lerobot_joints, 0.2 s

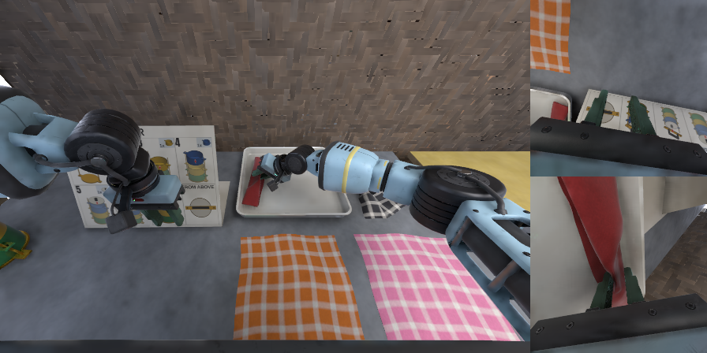R joints 105 17 -97 68 92 -29 56, 664 27 833, 38 62 -69, 0 74 67, 20. L joints 142 52 -112 127 -79 78 -109, 403 216 954, 0 -1 -100, 0 100 -1, 36. Torso joints 399. Base. Head 0 46. Camera 197 0 1305, 70 0 -72, 0 -100 0
{"right_j1.pos": 105.0, "right_j2.pos": 17.1, "right_j3.pos": -97.4, "right_j4.pos": 68.3, "right_j5.pos": 91.6, "right_j6.pos": -29.4, "right_j7.pos": 55.6, "right_grip.pos": 18, "left_j1.pos": 141.9, "left_j2.pos": 51.5, "left_j3.pos": -112.3, "left_j4.pos": 126.8, "left_j5.pos": -79.3, "left_j6.pos": 78.5, "left_j7.pos": -108.7, "left_grip.pos": 33, "t1.pos": 398.9, "forward.pos": 0.0, "left.pos": 0.0, "turn_left.pos": 0.0, "pan.pos": 0.1, "tilt.pos": 45.8}

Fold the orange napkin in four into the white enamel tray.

{"right_j1.pos": 105.2, "right_j2.pos": 17.6, "right_j3.pos": -97.3, "right_j4.pos": 69.0, "right_j5.pos": 91.6, "right_j6.pos": -29.6, "right_j7.pos": 55.7, "right_grip.pos": 18, "left_j1.pos": 141.9, "left_j2.pos": 51.5, "left_j3.pos": -112.2, "left_j4.pos": 126.8, "left_j5.pos": -79.3, "left_j6.pos": 78.5, "left_j7.pos": -108.6, "left_grip.pos": 33, "t1.pos": 398.9, "forward.pos": -0.1, "left.pos": 0.0, "turn_left.pos": 0.0, "pan.pos": 0.0, "tilt.pos": 45.8}
